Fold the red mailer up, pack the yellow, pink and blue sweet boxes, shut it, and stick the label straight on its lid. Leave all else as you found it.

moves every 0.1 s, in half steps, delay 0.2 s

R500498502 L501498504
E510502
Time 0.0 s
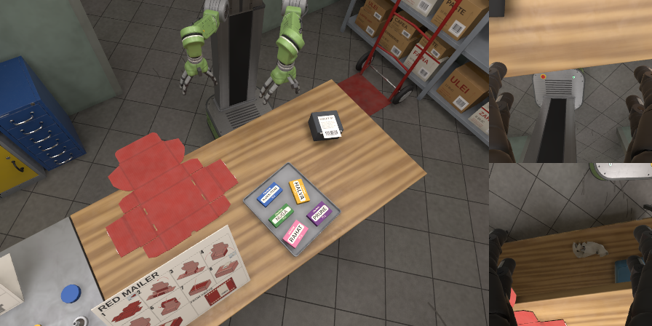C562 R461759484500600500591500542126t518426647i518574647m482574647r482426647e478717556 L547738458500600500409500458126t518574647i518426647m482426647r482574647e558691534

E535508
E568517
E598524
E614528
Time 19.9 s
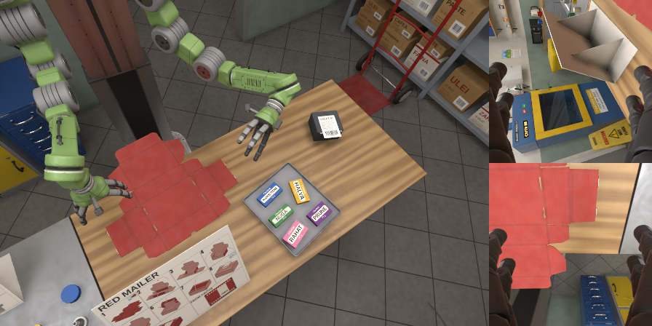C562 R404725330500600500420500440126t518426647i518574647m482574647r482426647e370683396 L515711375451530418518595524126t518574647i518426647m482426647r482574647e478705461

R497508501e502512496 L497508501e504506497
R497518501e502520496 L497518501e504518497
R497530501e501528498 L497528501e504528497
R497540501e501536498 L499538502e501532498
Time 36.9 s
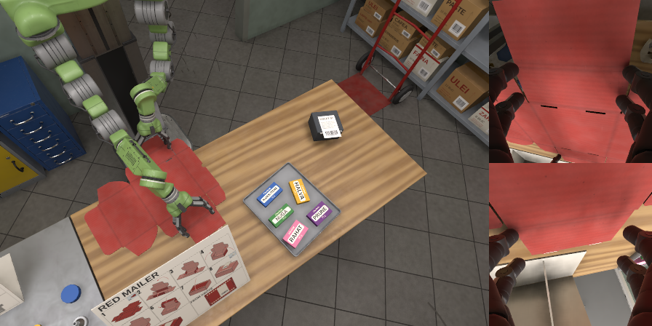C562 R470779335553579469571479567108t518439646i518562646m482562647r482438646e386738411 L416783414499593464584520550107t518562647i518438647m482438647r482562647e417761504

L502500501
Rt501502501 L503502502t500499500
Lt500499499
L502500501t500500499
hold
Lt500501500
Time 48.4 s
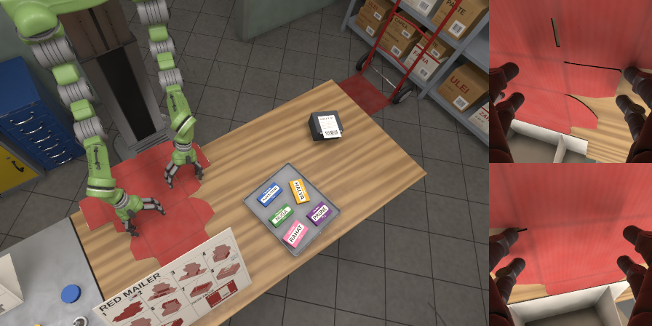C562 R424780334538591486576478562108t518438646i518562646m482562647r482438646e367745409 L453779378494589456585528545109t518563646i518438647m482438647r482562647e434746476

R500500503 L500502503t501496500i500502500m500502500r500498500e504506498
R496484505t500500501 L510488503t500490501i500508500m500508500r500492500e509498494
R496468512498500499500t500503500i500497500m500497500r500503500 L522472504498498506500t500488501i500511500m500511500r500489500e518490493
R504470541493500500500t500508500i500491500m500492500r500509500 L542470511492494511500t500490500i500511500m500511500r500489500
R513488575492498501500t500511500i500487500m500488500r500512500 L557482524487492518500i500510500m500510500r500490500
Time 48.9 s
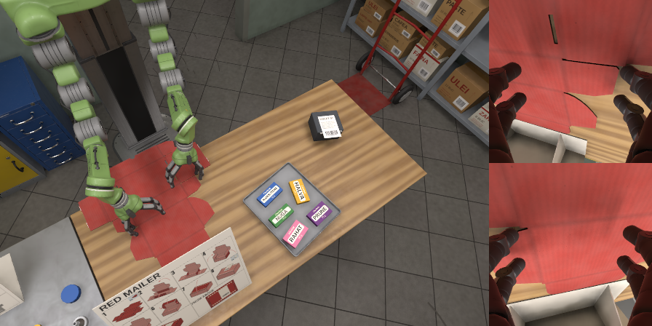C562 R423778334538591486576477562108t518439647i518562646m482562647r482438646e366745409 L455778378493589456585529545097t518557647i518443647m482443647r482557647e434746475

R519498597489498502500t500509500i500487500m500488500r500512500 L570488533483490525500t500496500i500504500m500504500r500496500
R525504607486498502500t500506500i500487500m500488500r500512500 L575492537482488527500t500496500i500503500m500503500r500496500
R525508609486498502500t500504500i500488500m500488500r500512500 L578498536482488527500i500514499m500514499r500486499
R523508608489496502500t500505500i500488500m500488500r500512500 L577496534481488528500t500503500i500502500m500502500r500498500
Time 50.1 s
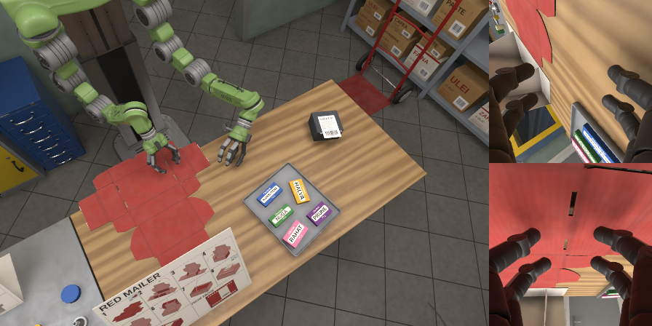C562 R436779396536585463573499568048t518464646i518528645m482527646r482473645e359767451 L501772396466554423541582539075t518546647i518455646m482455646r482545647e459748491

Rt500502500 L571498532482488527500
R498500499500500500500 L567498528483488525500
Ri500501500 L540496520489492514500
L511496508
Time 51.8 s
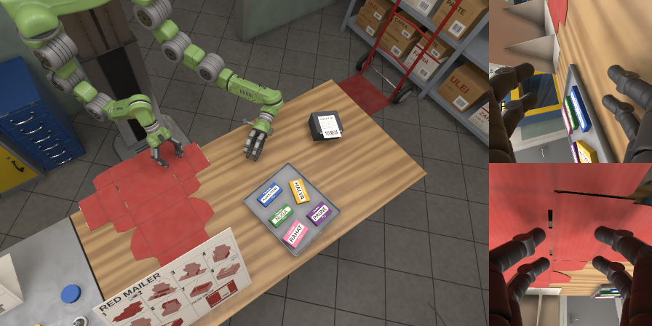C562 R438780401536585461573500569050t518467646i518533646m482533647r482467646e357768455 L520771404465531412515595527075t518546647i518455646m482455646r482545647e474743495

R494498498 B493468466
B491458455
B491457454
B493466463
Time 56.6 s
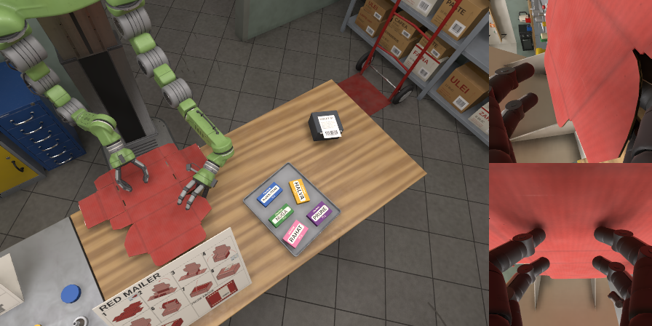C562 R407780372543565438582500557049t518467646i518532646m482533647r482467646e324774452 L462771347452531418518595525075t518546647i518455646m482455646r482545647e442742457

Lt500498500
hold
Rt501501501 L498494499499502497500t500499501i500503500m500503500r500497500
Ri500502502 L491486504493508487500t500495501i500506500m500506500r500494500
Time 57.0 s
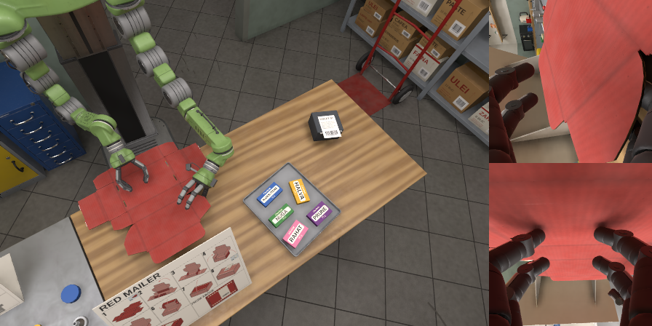C562 R407781372545563436582499557049t518467646i518532646m482533647r482467646e323775453 L462771347452530418518595524076t518547646i518455646m482455646r482545647e442742457

L485476508489516478500t500484499i500521498m500521498r500479498
Rt502501501 L480472512486520475500t500472496i500535492m500535492r500465492
Ri500503502 L476472515486522475500t500463490i500546482m500546482r500454482
L473472520487524473500t500478494i500527490m500527490r500474491
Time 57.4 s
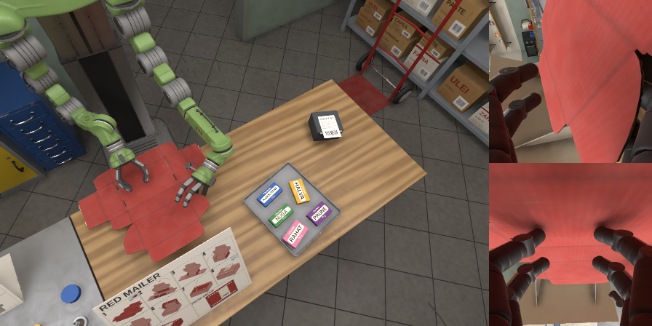C562 R407781372544563436582499557049t518467647i518532646m482533647r482467646e323775453 L460768348450530419528594518065t518543647i518462646m482462646r482538646e442743457

L472470526489526474500t500482495i500516495m500516495r500488498
L471476530493526476500t500490499i500495507m500507501r500499504
Ri500504502 L468480530494528474500t500494500i500486509m500499504r500506505
Ri500505502 L468484530494528474500t501496500i500483509m500494505r500509504
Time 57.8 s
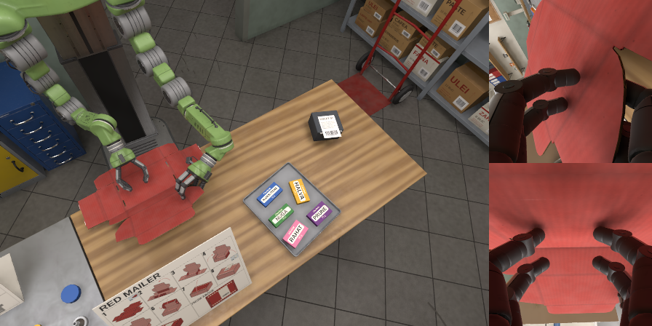C562 R407781372544563436582500557049t518466647i518531646m482533647r482467646e323774453 L456762353443532425548588501003t518521644i518502634m482490638r482510640e441743459

L469486529494526474500t501497499i500486505m500492504r500510503
Rt501502500 L469488529491526475500t501497499i500490503
Ri500506501 L471490528491526475500t501497499i500493502m500497501r500505501
L474494527491526475500t501498500i500494501m500497501r500502500
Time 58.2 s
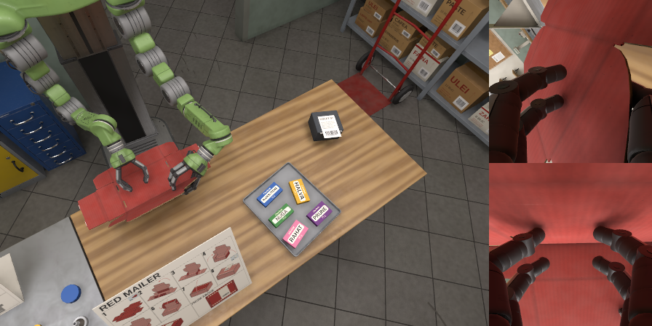C562 R407781372544563436582500557049t518467647i518532647m482533647r482467646e323775453 L449758361436540434564574482025t518526647i518485644m482482644r482519646e440743460

Rt501502499 L477496526488526476500t500499500m500497501
Ri500506501 L480498525485524478500i500497501m500497501r500501500
L481500524483524477500i500498500r500502500
L482502525483526477500t501502500i500492501m500492501r500508501
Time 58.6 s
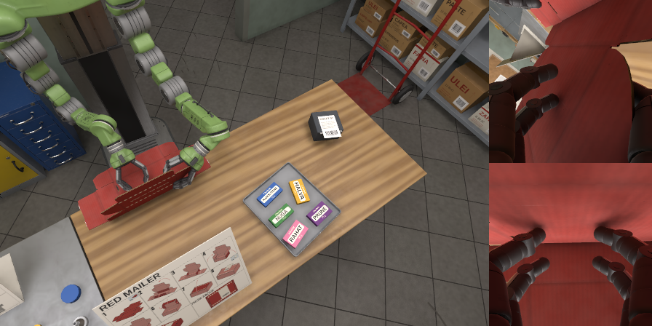C562 R407781372544563436582500557049t518467647i518532646m482533647r482467646e323775453 L445757367433545441571561465032t518527647i518479646m482479645r482522646e439744461

Ri500506502 L482502525483526477500t501509499i500487500m500487500r500513500
L482504525483526477500t501512499i500486501m500486501r500514501
Ri500507502 L485502524483526477500t501510499i500490500m500490500r500509500
Rt502502501 L484502525482526479500i500495500
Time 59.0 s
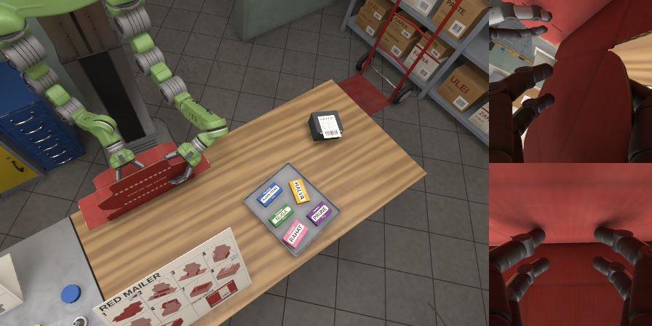C562 R407781371545563436582499557049t518467646i518532646m482533647r482467646e323775453 L442758372430547446571542444045t518533647i518472647m482472646r482529647e437746463

L484504525482524479500
L488508523480524478500t500498500r500501500
L493514521480524478500t500496500
L500520521479522480500t500495500
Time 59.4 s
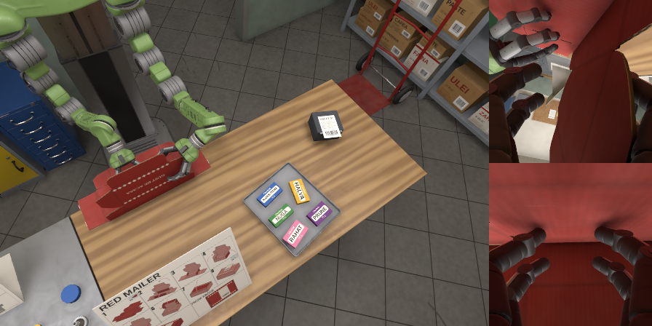C562 R407781371545563436582500557049t518468647i518533647m482533647r482467646e323775453 L439758378428551452564522427066t519544646i518462647m482462647r482537647e436747464

L503526520476520481500t499494500
Rt501500500 L505528521476520481500
L505528521476520481500t500494500
L505528521475522482500
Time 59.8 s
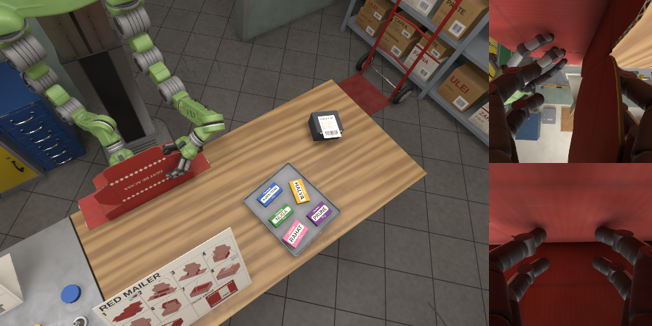C562 R407781371544563436582500557049t519468647i518533647m482533647r482467646e323775453 L439762382429554455553498415064t519542646i518462647m482462647r482538647e435750466

L504526522475522482500t500495500
Rt501500500 L503524520476520481500
L500524521478518481500t500496499r500498499
L486514526485514485500
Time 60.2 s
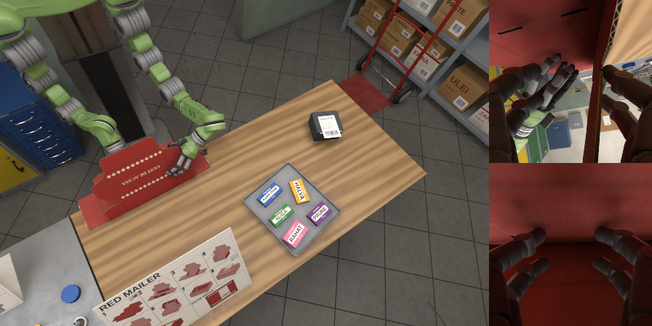C562 R407781371545563436582500557049t518468647i518533647m482533647r482467646e323775453 L440768387430556456537475410061t518539647i518462647m482462647r482539647e434754469

L470502531494508490500
Rt501500500i500507501 L454492534502500492500r500498500
Rt501500500 L450486534506496494500t500497500r500500501
L465488522
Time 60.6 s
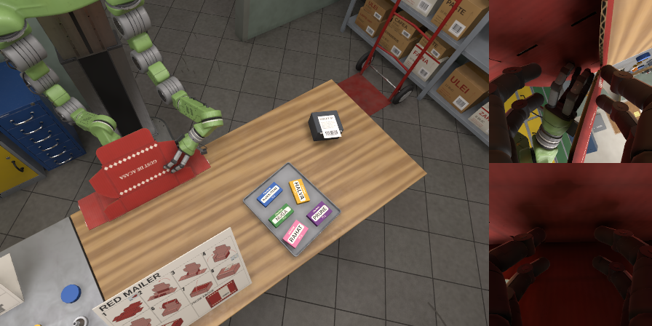C562 R407781371545563436582499557049t518467647i518533647m482533647r482467646e323775453 L437771393432559456524461411060t518538646i518462647m482462647r482538646e430759474

hold
hold
Lt500497500
L503500499
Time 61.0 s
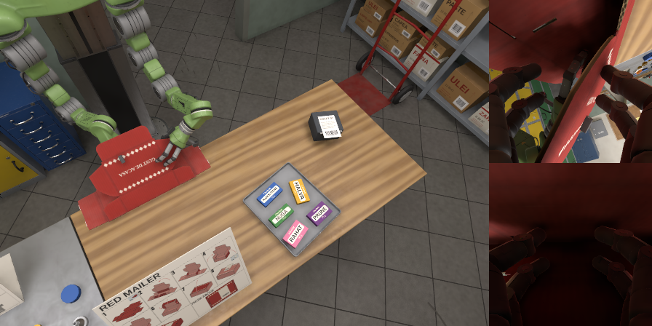C562 R407781371545563436582499557049t518467646i518533646m482533647r482467646e323775453 L430769397435562456525462411060t518538646i518462647m482462647r482538647e425761478

Rt501499501 L523492494
L549482490
L565476494
L573478503t500499500
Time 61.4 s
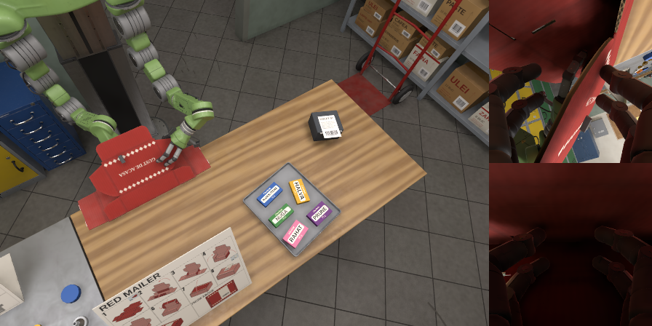C562 R407781371545563436582499557049t518468646i518533646m482533647r482467646e323775453 L432768397434561456524462411059t518537646i518462647m482462647r482538647e426759477

L576482518
L551488518t500500501
Ri500507502 Lt500502500
Lr500499499
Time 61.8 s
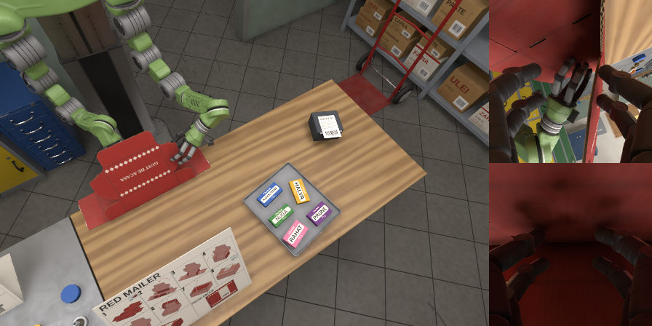C562 R407781371544563436582500557049t518468647i518533646m482533647r482467646e323775453 L448763398434561456524463411058t518536646i518462647m482462647r482539647e436751474

R498500499500500500500i500508502 L498500499
hold
hold
Rt500499500i500502500
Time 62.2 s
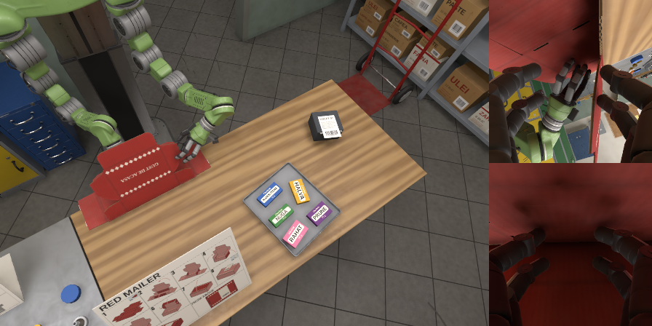C562 R407781371544563436582500557051t519467647i518534647m482533647r482467646e323775453 L450763399434561456524463411060t518538647i518462647m482462647r482539646e437750474

Lr500498500
Rt500500499i500500499
Ri500499499 L518496512
Ri500498499 L545492526498500499500
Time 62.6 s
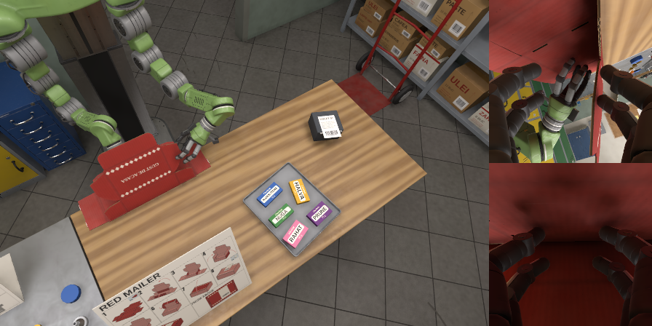C562 R407781371544563436582500557055t519466647i518538648m482533647r482467646e323775453 L450763399434561456525463411060t518538647i518462647m482462647r482539646e437750474

Ri500501499 L535498541492496494500e505496525
Rt499504500i500493499m500494499r500506499 L498506551484492487500e467532548
Rt499509499i500487498m500487498r500513498e501500498 L465512556479488484500e438566564
Rt500513498i500481497m500483496r500517496 L448516558477486483500r500500501
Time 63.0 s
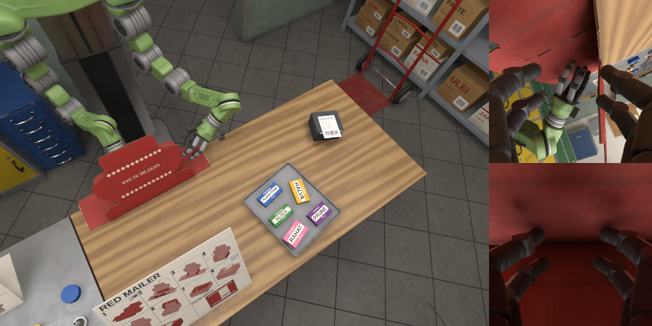C562 R407781371544563436582500557055t519466646i518538647m482533647r482467646e323774453 L457762404436561454525460412060t518538647i518462647m482462647r482538646e439748477

R497494494511502506500t500498501i500498501m500504501r500496501 L438522548479488484500r500501500
R497484485522504514500t500492501i500506502m500511502r500489502 L432530529484490487500
R501484482528506520500 L426542506490494493500
R504492484532506521500i500504500 L421550487
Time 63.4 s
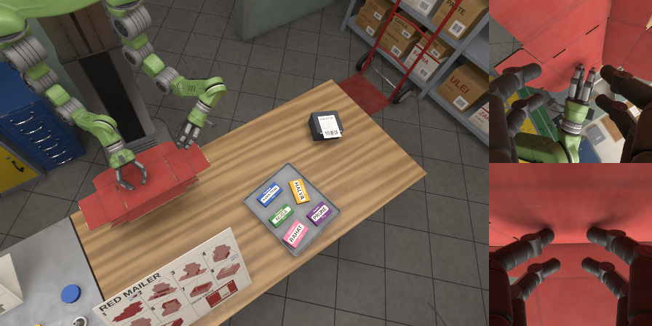C562 R407781371543566438583499556032t518476645i518524645m482521644r482480644e325774452 L448766415449560438527443422060t518538647i518462647m482462647r482538647e423763492

R504498488534504521500 L441538487
R503498490533504520500 L473514495
R503498490533504520500
R505500491533504520500
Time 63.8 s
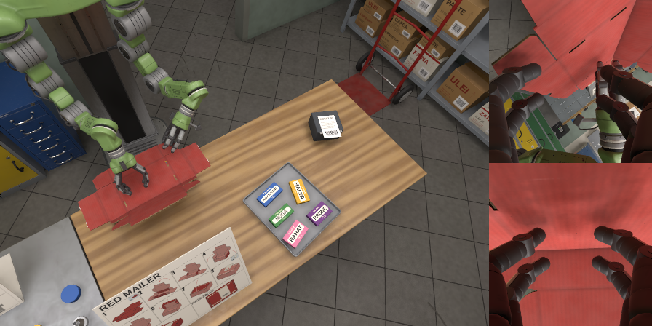C562 R407780368530584454585499553049t518467646i518533647m482532647r482468647e337765440 L433775414453559434527439426060t518538647i518462647m482462647r482538646e409772499

R506500489533504520500
R506500489533504520500
R504500488533504518500
R503502490532504517500
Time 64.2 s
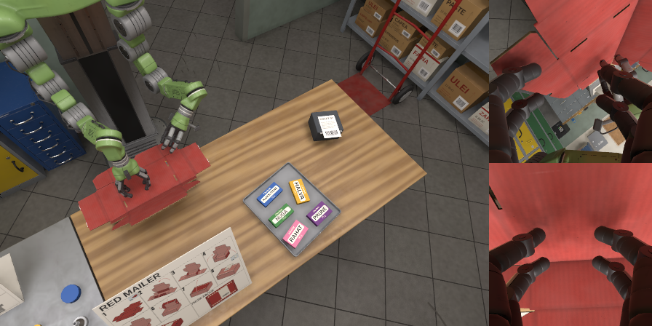C562 R408781366515596475587500550050t518467646i518533647m482533647r482468647e347753429 L432775414453559434527439426060t518538647i518462647m482462647r482538646e409772500

R501500494522504514500
hold
hold
hold
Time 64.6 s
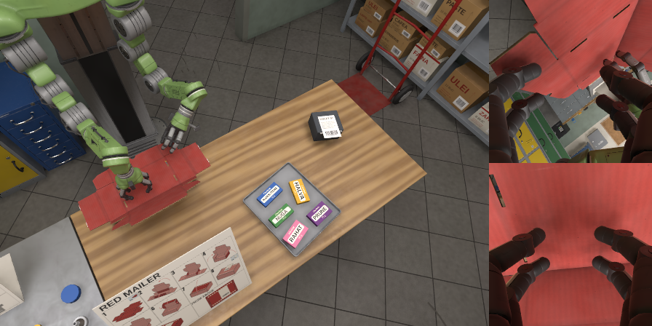C562 R409781364502600496588500547050t518467646i518533647m482533647r482468647e355739419 L433775414453559435527439425060t518538647i518462647m482462647r482538646e409772500

hold
R499500502
hold
L500502500
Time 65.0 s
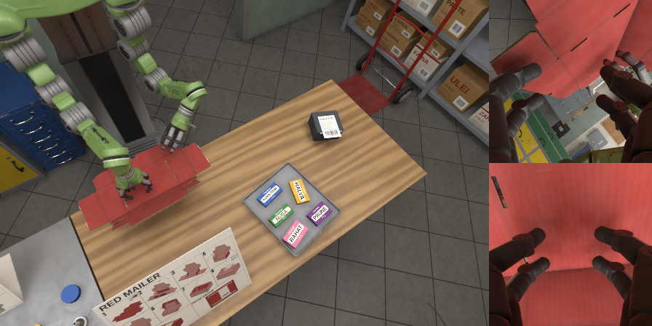C562 R409781365501600497588500547050t518467646i518533647m482533647r482468647e355739419 L432775414453559435527439426060t518538647i518462647m482462647r482538646e409772500

hold
hold
L497498501
B497494505
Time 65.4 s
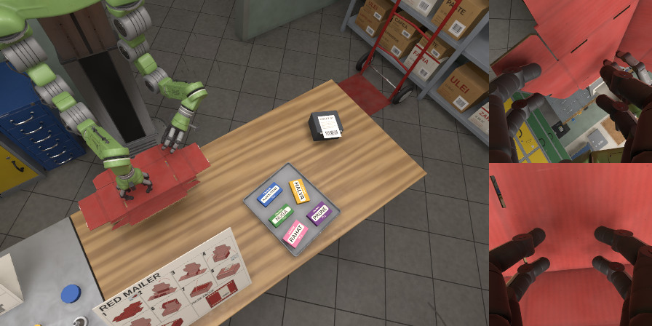C562 R409781365501600497588500547050t518467646i518533647m482533647r482468647e355739419 L433775414453559435527439425060t518538647i518462647m482462647r482538646e409772500

B491483516
B485471527
B483468530
B486474524
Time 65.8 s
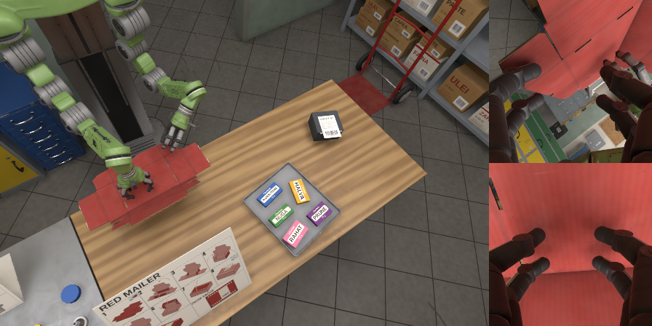C562 R409782366501600497587501550050t518467646i518533647m482533647r482468647e353739419 L432776416454559433530439426060t518538647i518462647m482462647r482538646e406772501

B494487511
hold
hold
hold
